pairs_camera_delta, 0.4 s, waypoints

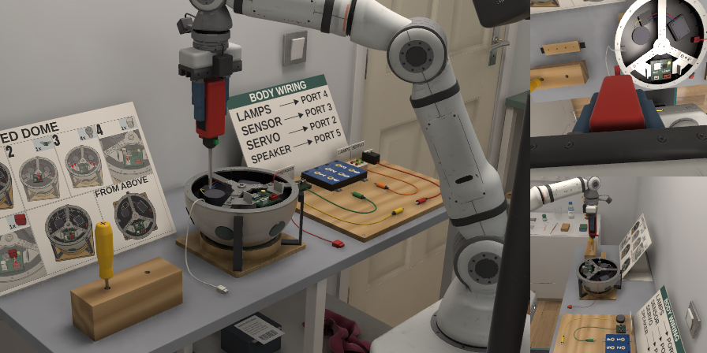R -101 -121 1495, -3 92 39, 74 -24 62, 42. Base. Camera 795, 3 -92 -38

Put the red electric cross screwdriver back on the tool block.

position x=-86 y=+95 z=-89 rotation rx=-0.5 ry=-0.8 rz=-0.3 grip=-10 | base forward=+0 left=+0 turn_left=+0.0
